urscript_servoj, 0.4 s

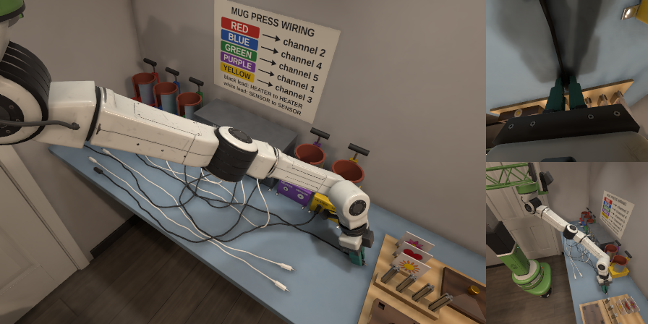R joints 33 61 85 17 -96 -44 53, 761 -556 18, 4 -43 -90, 100 -3 5, 14. Torso joints 527. Base. Camera 228 -443 736, 63 36 -69, 55 -83 8
servoj([0.5765, 1.0715, 1.4829, 0.2909, -1.6794, -0.7745, 0.9187])
rq_move(218)
set_torso([0.527])
set_base([0.000, 0.000, 0.0000])

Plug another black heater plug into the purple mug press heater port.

servoj([0.3696, 1.1565, 1.6721, 0.6725, -1.5682, -0.7789, 0.5496])
rq_move(255)
